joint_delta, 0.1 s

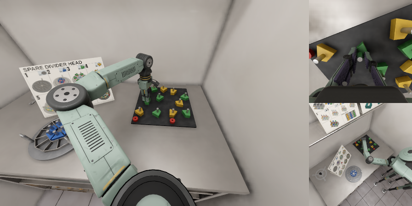R joints -50 106 90 90 74 90 75, 775 37 58, 0 0 -100, 91 -42 0, 21. Torso joints 594. Base. Camera 239 -2 508, 73 -2 -68, -2 -100 0

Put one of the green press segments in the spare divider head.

R500500500500500500500486 B500500500
